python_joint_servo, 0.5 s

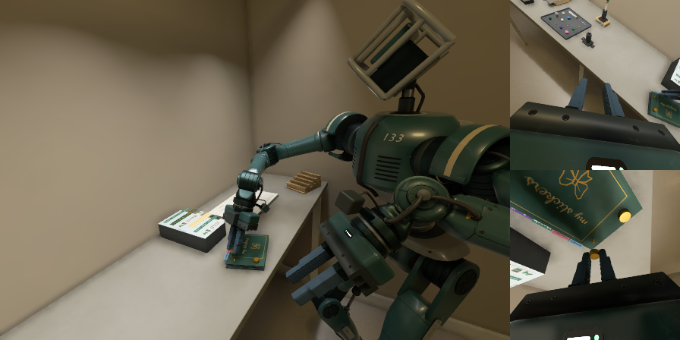R joints 72 32 -82 97 -119 71 -144, 531 -76 64, 35 20 -92, -51 86 0, 17. L joints 53 77 -46 133 52 -62 -131, 484 272 232, 79 -16 -60, -19 -98 1, 30. Torso joints 364. Base. Camera 610 525 510, -24 -92 -31, -96 27 -5
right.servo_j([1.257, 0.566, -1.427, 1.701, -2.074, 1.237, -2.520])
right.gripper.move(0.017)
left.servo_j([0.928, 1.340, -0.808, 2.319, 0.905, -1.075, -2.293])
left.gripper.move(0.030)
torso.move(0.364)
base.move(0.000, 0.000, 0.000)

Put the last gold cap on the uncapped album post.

right.servo_j([1.241, 0.563, -1.437, 1.694, -2.090, 1.220, -2.516])
right.gripper.move(0.000)
